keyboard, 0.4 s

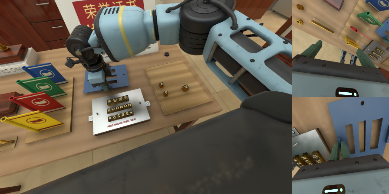R -177 399 301, 0 100 1, -20 -1 98, 8. L -437 194 105, 0 100 0, 85 0 53, 110. Base. Head -20 58. Camera 427, 0 85 53, 100 0 0

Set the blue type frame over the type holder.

R> r7 s1 x8
